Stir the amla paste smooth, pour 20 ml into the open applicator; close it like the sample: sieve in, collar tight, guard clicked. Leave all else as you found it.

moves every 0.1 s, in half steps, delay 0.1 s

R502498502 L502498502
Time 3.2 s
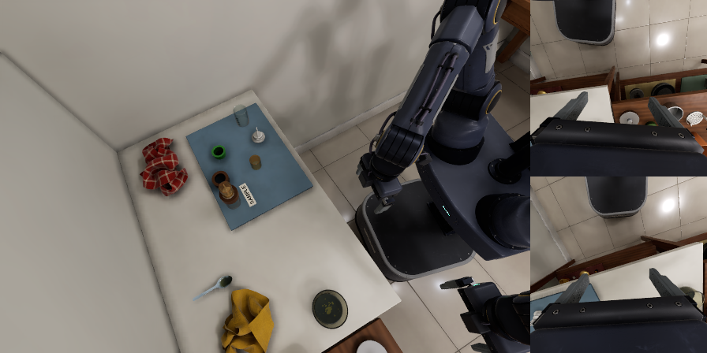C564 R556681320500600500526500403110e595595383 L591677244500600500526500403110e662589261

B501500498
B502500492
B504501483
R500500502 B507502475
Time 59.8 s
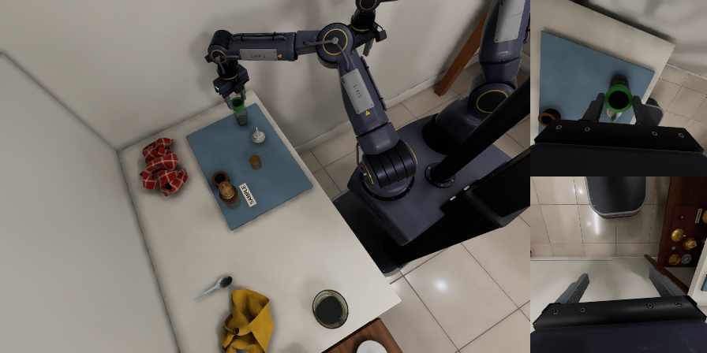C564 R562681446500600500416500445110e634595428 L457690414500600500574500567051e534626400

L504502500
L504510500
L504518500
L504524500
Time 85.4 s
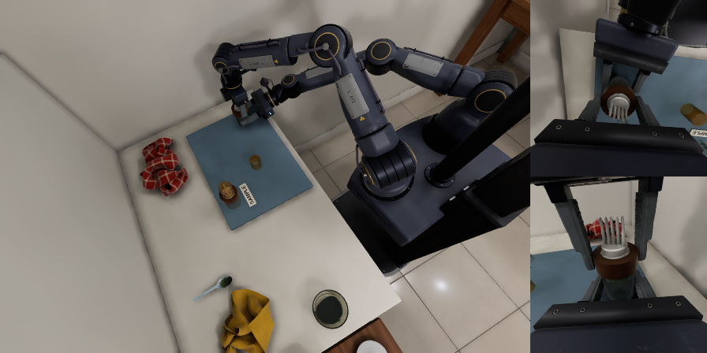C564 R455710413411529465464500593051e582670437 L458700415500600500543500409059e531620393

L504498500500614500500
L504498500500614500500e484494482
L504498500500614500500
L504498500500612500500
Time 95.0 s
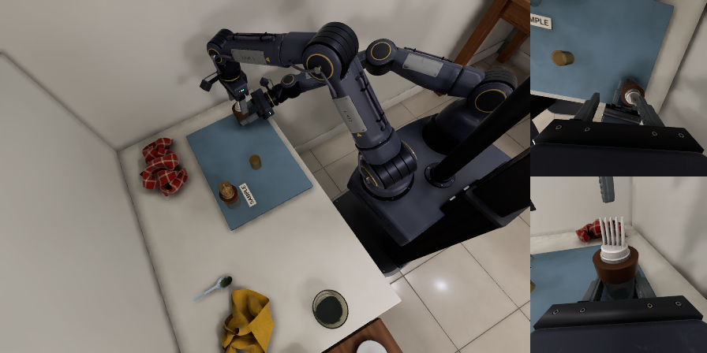C564 R454710413411529465463500593051e582670436 L462683399499600500448500585067e526600361

L536536385500538500500e519468430
L534544385500538498500
L534548389498536498500
L530548405498530500500
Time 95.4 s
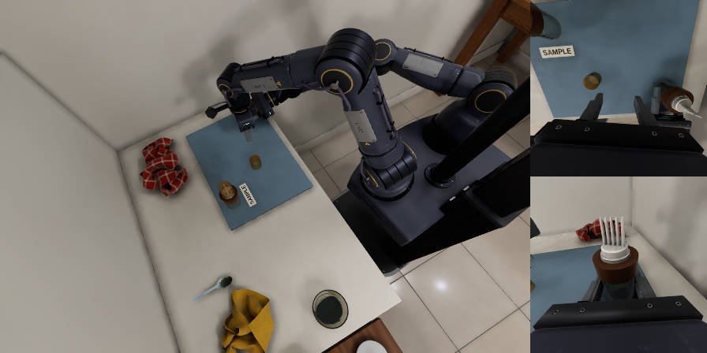C564 R454710413411529465463500593051e582670436 L469692376500600500473500596056e530594346

L525544426500524500500
L515532454500516500500
L508520476
hold
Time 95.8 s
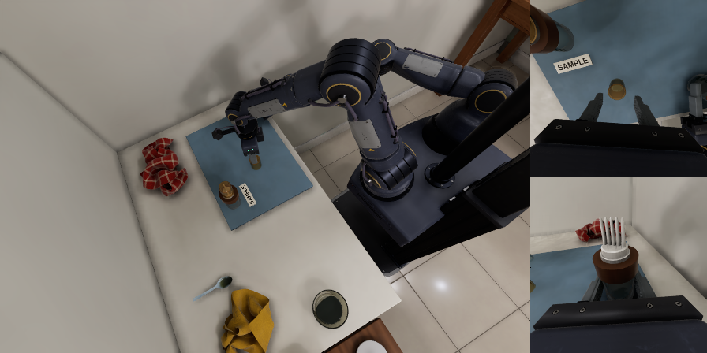C564 R454710413411529465464500593051e582670437 L472699365500600500485500599056e530593341

hold
hold
L504512500500502500500
L504526500
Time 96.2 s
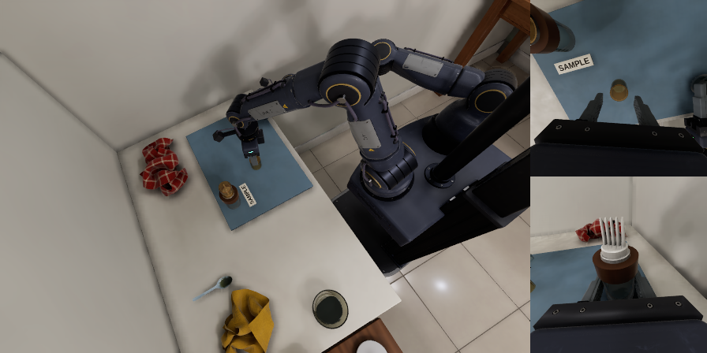C564 R454710413411529465464500593051e582670436 L472701364500600500486500599056e529593341

L504544500
L504552500
L502542498
L502522498
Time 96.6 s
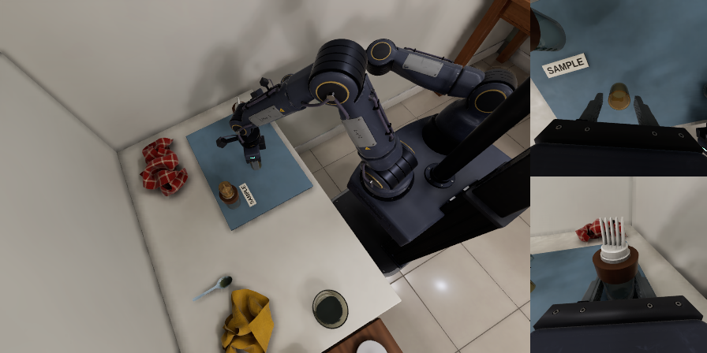C564 R455710413411529465464500593051e582670437 L472710364500600500486500599056e526596345

L504508500
hold
L502498500
L502498500500500500472
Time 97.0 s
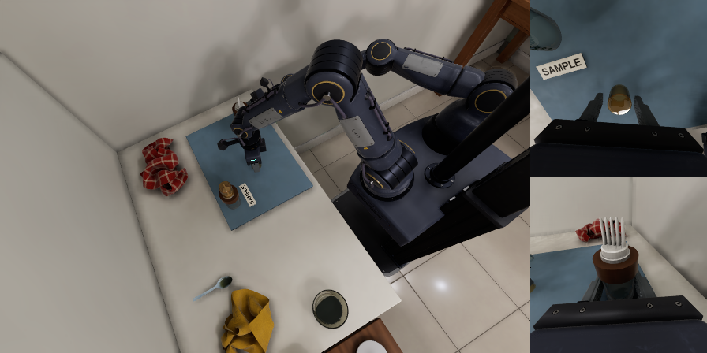C564 R455710413411529465464500593051e582670437 L472712364500600500486500599056e524597346

hold
L502498500
hold
hold
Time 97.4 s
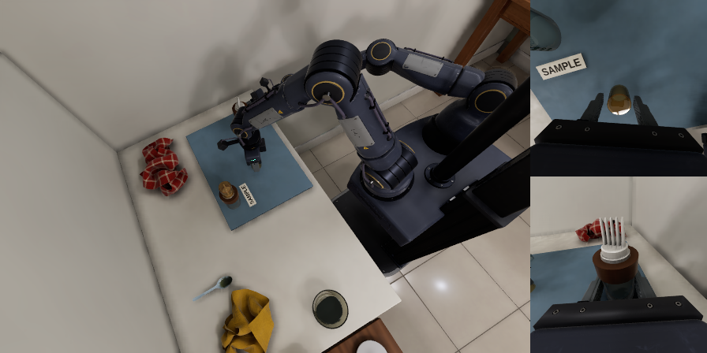C564 R455710413411529465464500593051e582670437 L472712364500600500486500599039e524597346

hold
hold
hold
L502490502
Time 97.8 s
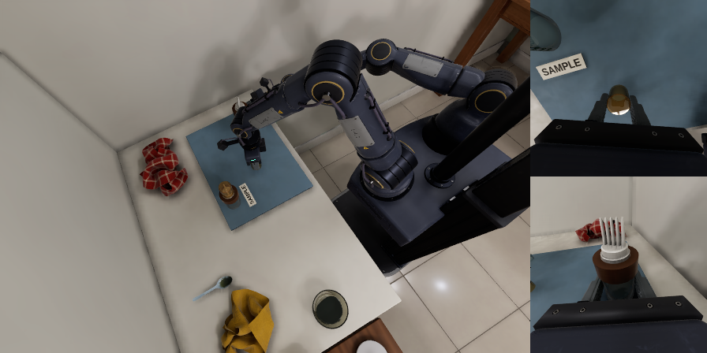C564 R455710413411529465464500593051e582670437 L472712364500600500486500599038e524597346

L500480506
L496464520
L491450538
L485436558e514494518
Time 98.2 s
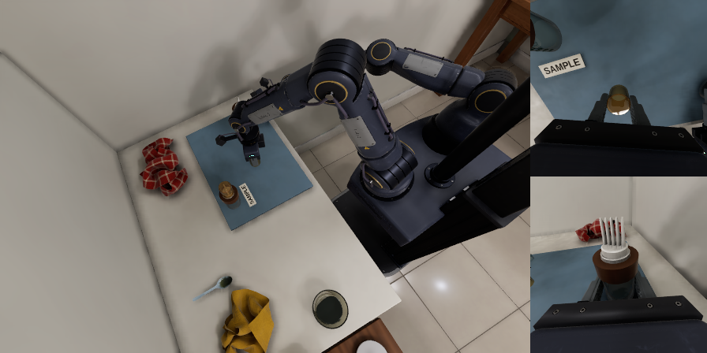C564 R454710413411529465464500593051e582670437 L471707367500600500486500599038e525596345

L481430572
L481428582
L479428586
L477430588
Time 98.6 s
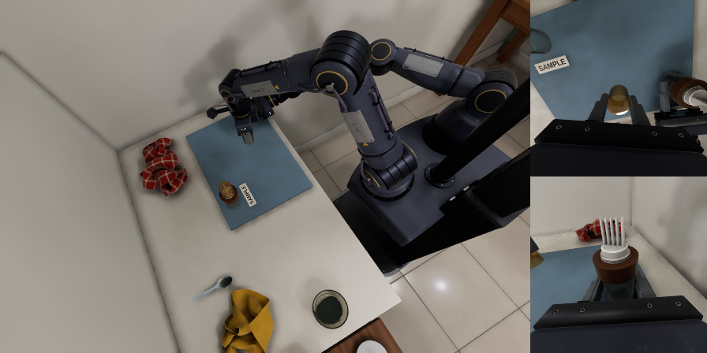C564 R454710413411529465464500593051e582670436 L466691385500600499486501599038e527596351

L477430590
L477440588
L477448590
L479466580
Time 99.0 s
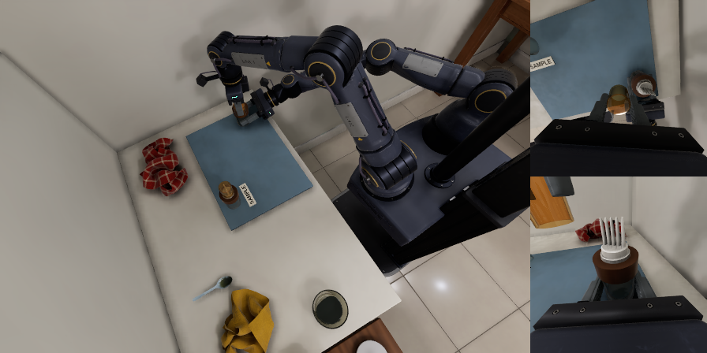C564 R454710413411529465464500593051e582670437 L461678404500600499486501599038e524601362

L485482564e483536552
L491496540e489528538
L496502520
L500502506
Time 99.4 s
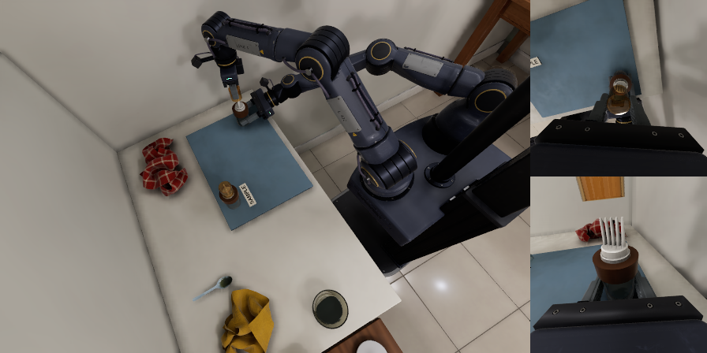C564 R454710413411529465464500593051e582670437 L458676414500600500486501599038e522607370

hold
L502498500
hold
hold
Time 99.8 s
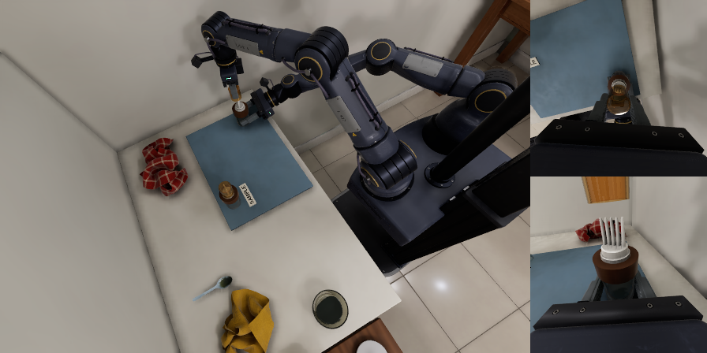C564 R454710413411529465464500593051e582670437 L458676415500600500486500599038e522607370

hold
hold
L504506500
L506516500
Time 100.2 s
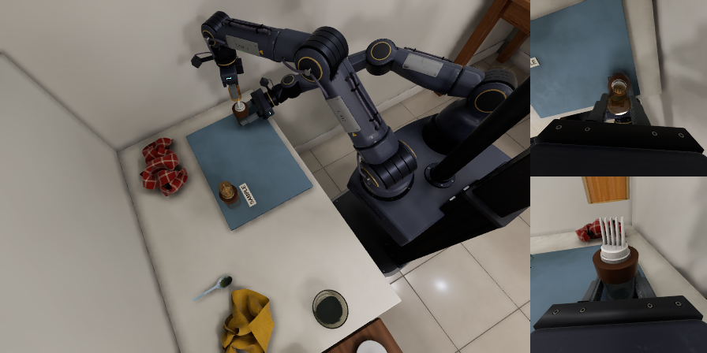C564 R454710413411529465464500593051e582670437 L458677415500600500486500599038e521607370

L506534502
L506550502
L504552500
L504540498502500502500
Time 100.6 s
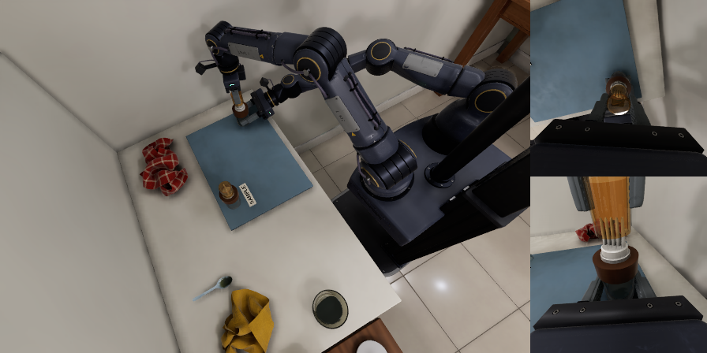C564 R454710413411529465464500593051e582670437 L458687415500600500486501599038e521609371

L504528500
L502524500
L502518500
L502522500
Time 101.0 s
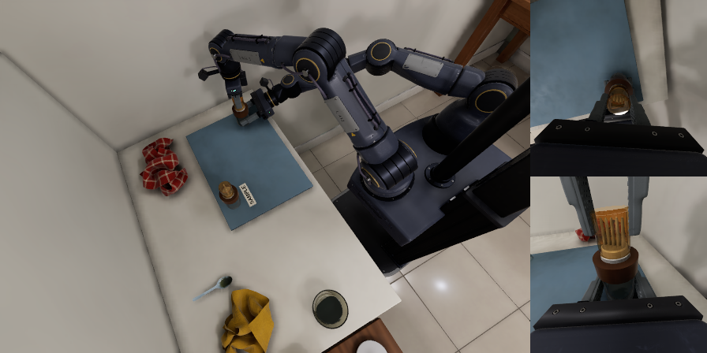C564 R454710413411530465464500593051e582670436 L458689415499600501486499599038e520609371

L502524500
hold
hold
hold
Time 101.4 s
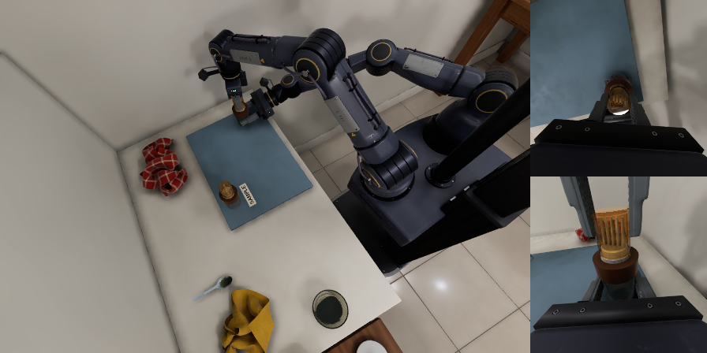C564 R454710413411530465464500593051e582670436 L458690415499600500486500599038e520609371

L502522500500500500514
hold
hold
hold
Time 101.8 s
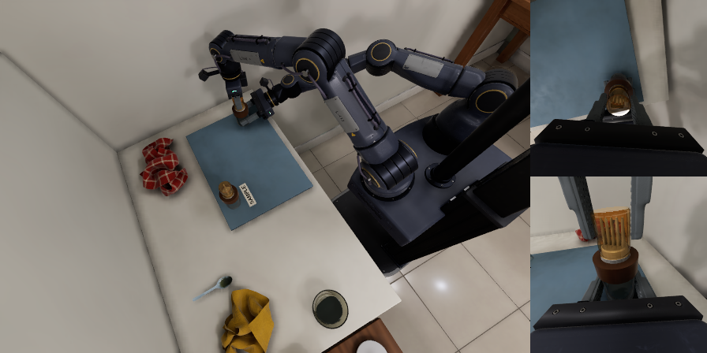C564 R454710413411529465464500593051e582670436 L459692415500600499486501599049e520609372

hold
L504492498
L504482498
L504464500
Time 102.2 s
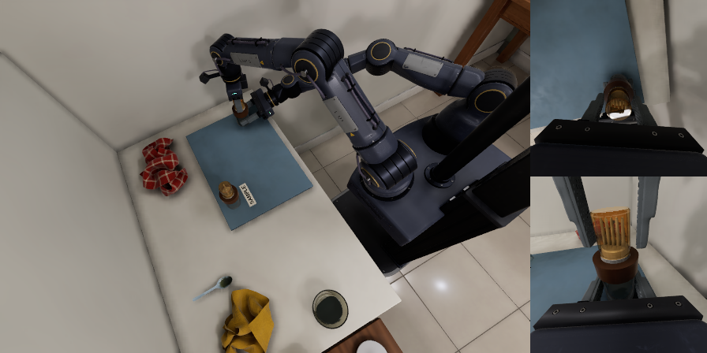C564 R454710413411529465464500593051e582670437 L458692415500600500486500599052e520609371

L502448500
L502444500
L502456500
L504478500
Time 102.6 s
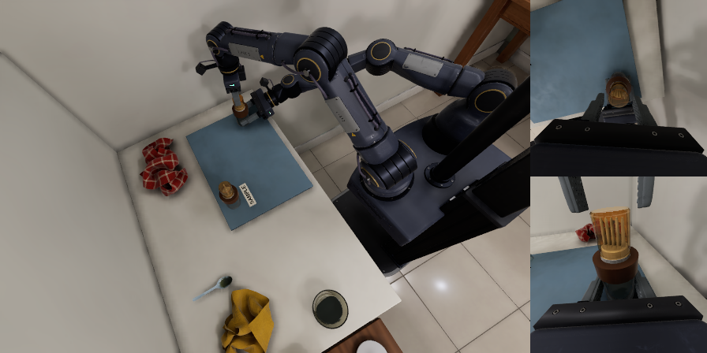C564 R454710413411529465464500593051e582670437 L458682415499600500486500599052e521607370

hold
hold
L502500500500500500461
hold
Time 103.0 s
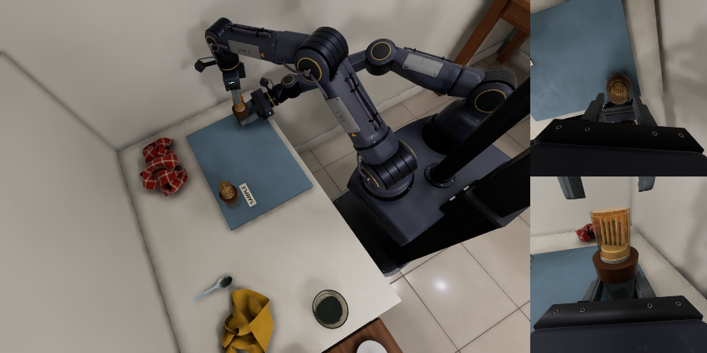C564 R454710413411529465464500593051e582670437 L458681415500600500486500599052e521607370

hold
hold
hold
hold
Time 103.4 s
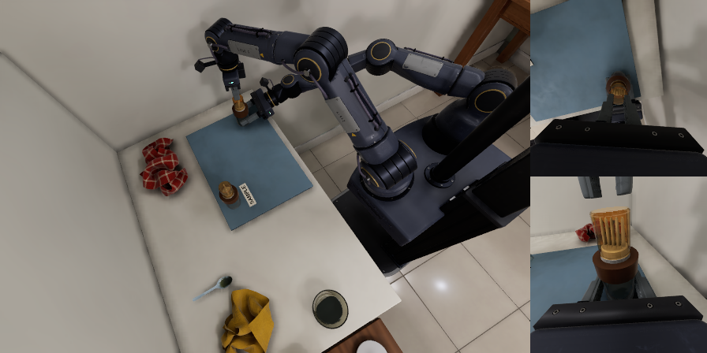C564 R454710413411529465464500593051e582670437 L458681415500600500486500599013e521607370

L504500498
L504506498
L502510500
L502516500
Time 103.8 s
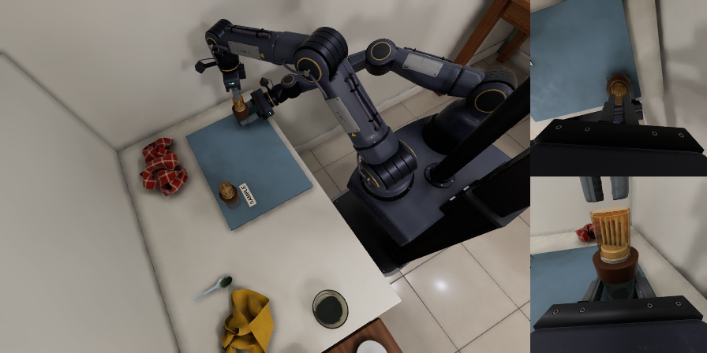C564 R454710413411529465464500593051e582670437 L458682415500600500486500599013e521607370

L502518500
L504516500
L504522500
L504524500e500508512
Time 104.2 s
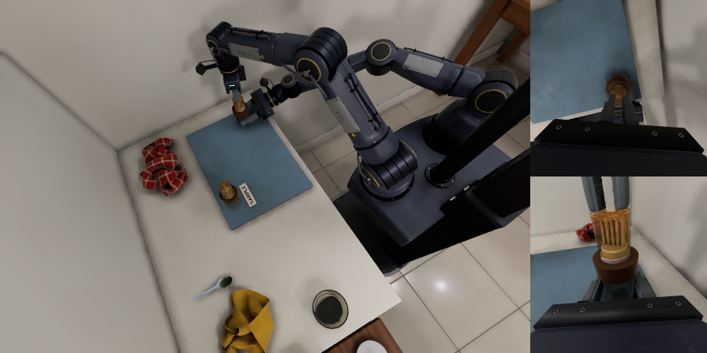C564 R454710413411529465464500593051e582670436 L458684415499600501486499599013e521608370

L504526500
hold
hold
L504526498
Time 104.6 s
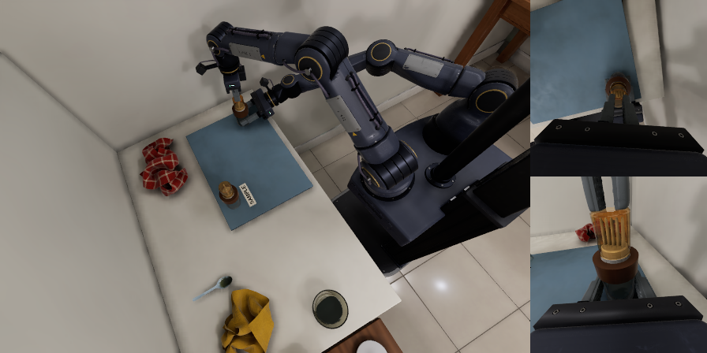C564 R454710413411529465464500593051e582670436 L458684415499600501486499599013e521608371

hold
hold
L504518498
L504508498
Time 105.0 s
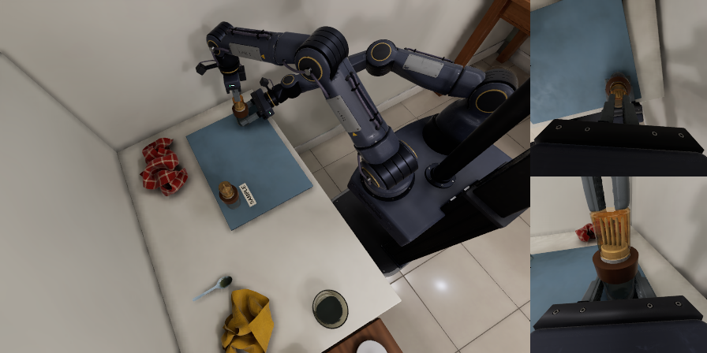C564 R454710413411529465464500593051e582670436 L458684415499600500486499599013e521608371

L504498500
L504490500500500500540
L504488498500500502540
L504490498500500502540
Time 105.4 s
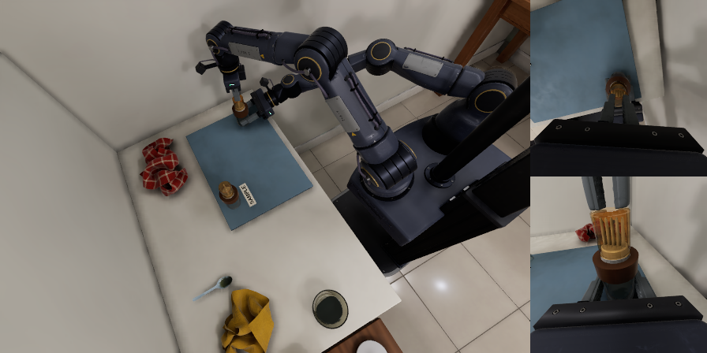C564 R454710413411529465464500593051e582670436 L458683415500600500486500599013e521608371

L502496498500500500540
L502498500500500500539
hold
hold
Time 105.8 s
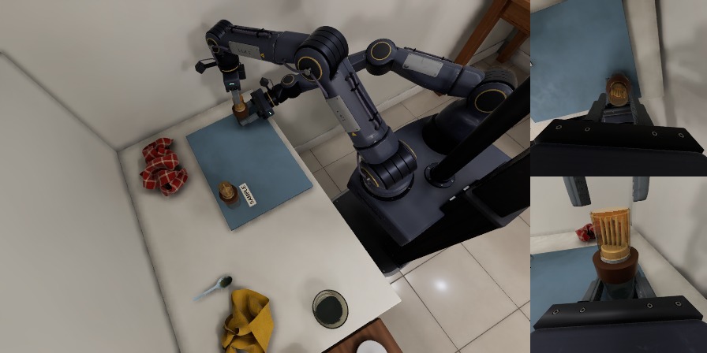C564 R454710413411529465464500593051e582670437 L458683415499600500486500599054e522607370

hold
L504500498
L504512498
L502524500
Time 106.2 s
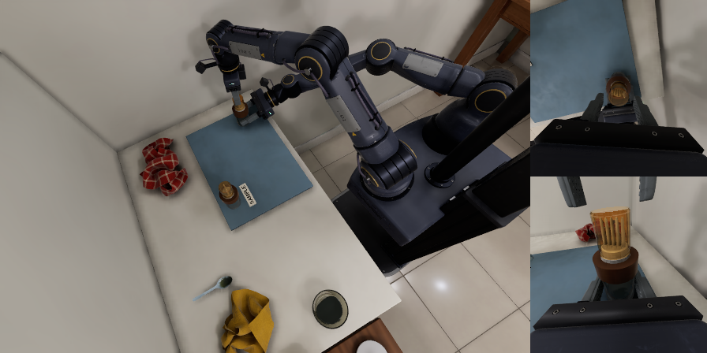C564 R454710413411529465464500593051e582670437 L458683415499600500486500599054e522607370

L502532500
L502530500
L504518498
hold
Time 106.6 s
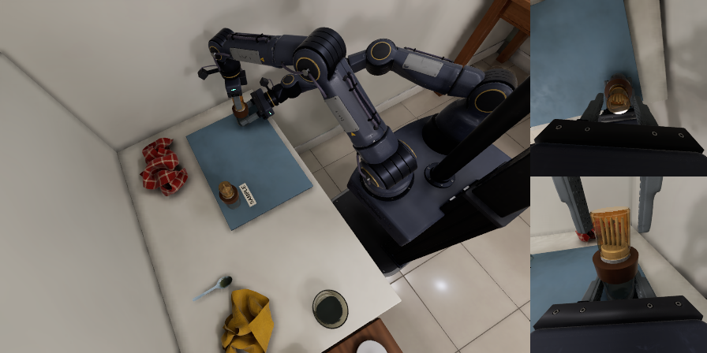C564 R454710413411529465464500593051e582670437 L458689415499600500486500599054e521608371

hold
L502496500500500500474
hold
hold
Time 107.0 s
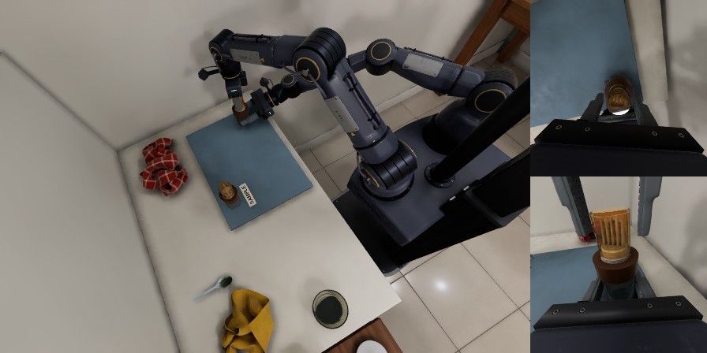C564 R454710413411529465464500593051e582670437 L458689415499600500486500599054e521609371

hold
hold
hold
hold
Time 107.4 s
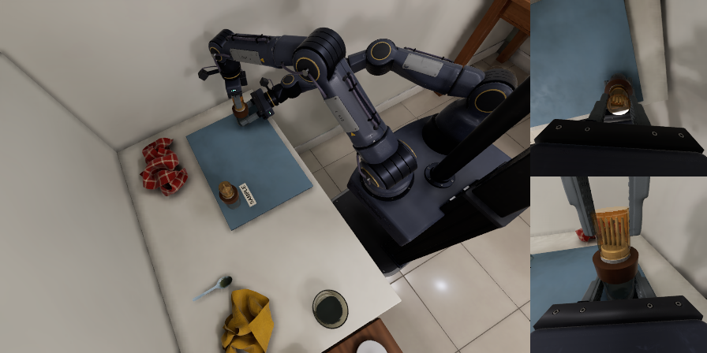C564 R454710413411529465464500593051e582670437 L458689415499600500486500599038e521609371

L502496500
L502494500
hold
hold
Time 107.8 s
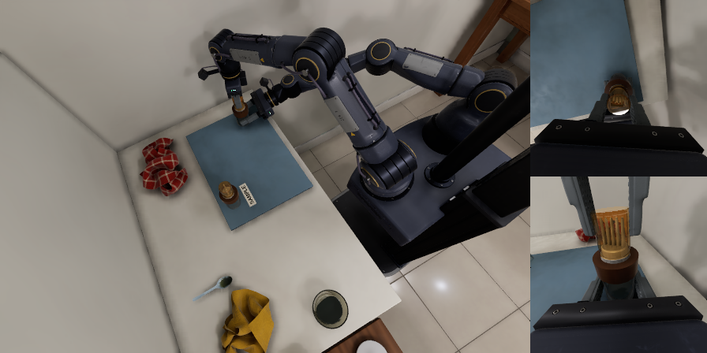C564 R454710413411529465464500593051e582670437 L458689415499600500486500599038e520609371

hold
hold
hold
R504498498500500500525 L504494500500500500516
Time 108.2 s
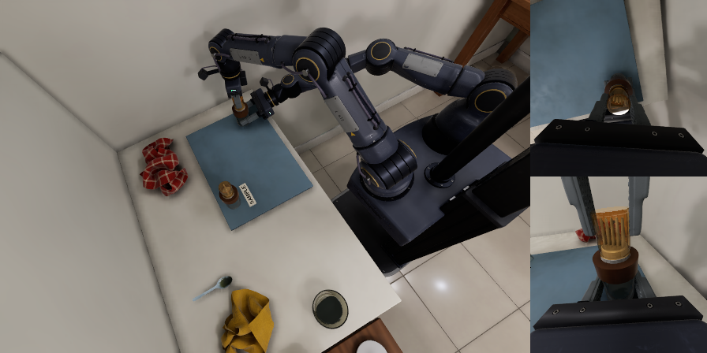C564 R454710413411529465464500593051e582670437 L458689415499600500486500599038e520609371

hold
hold
R502500500 L502496500
hold
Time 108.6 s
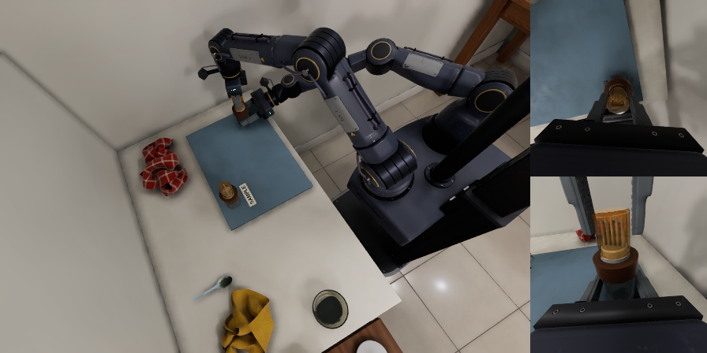C564 R455710413411529465464500593070e582670437 L458689415499600500486500599054e521609371

hold
hold
hold
R506496500 L504496498
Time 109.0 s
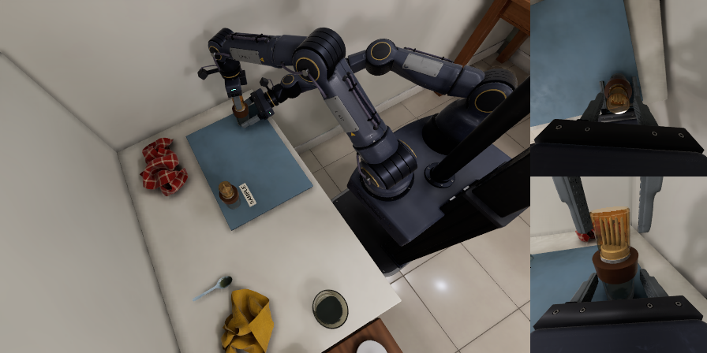C564 R454710413411529465464500593076e582670436 L458689415499600500486500599054e520609371

R512494502 L504490498
R522488508 L502478500
R532484511 L502466500
R542480515 L504452500
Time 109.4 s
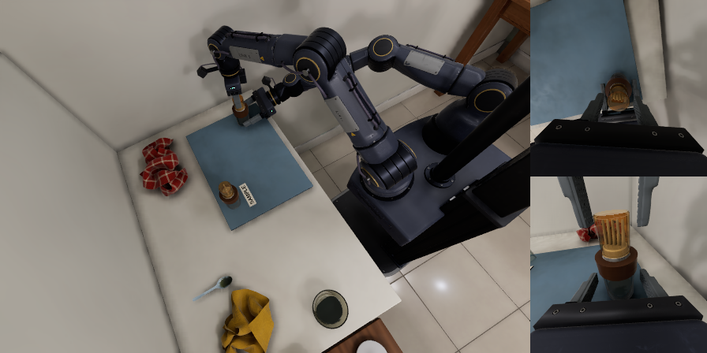C564 R458708415411529465464500593076e585668441 L458685415500600500486500599054e521608371

R550478517 L504440498
R558474521500500502534 L502434498500500500540
R564472525 L502432500500500500540
R562472523500500500500 L504438500500500500540
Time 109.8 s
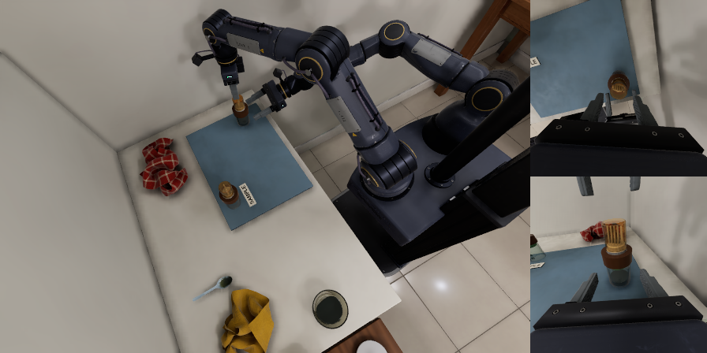C564 R470703419411529466464500593076e596663453 L458672415499600500486500599054e522606369

R558474521 L504444498500500502540
R546480515 L502456498500500500540
R532486511 L502472500500500500540
R518492506 L502486500500500500528
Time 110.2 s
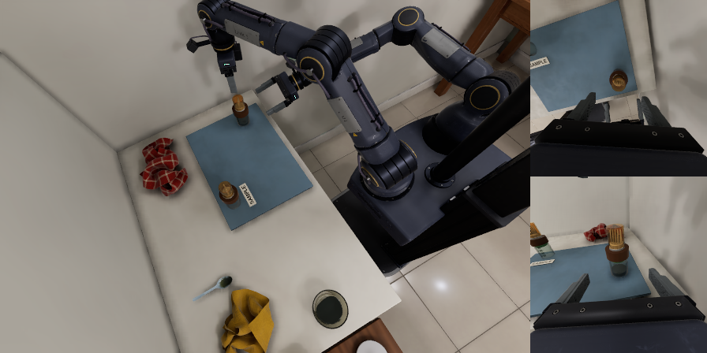C564 R479700423411529466464500593110e605659459 L458663415499600500486500599094e522606368

R510494502
hold
hold
hold
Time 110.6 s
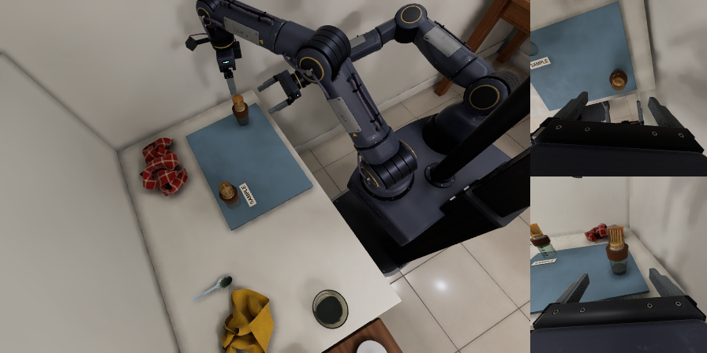C564 R480699424411529466464500593110e606658460 L458662415499600500486500599110e522606368

hold
hold
hold
hold
